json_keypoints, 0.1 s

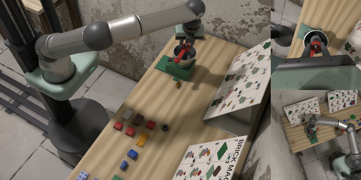R 545 320 956, -8 16 -98, 87 49 1, 34. Camera 787 -477 1765, -32 48 -82, 86 51 -3
{"arm": {"points": [554.1, 301.7, 1074.3, 521.2, 307.4, 955.9, 568.2, 333.6, 956.3]}}

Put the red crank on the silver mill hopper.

{"arm": {"points": [554.9, 301.0, 1069.3, 526.4, 309.0, 951.0, 564.5, 330.4, 951.4]}}
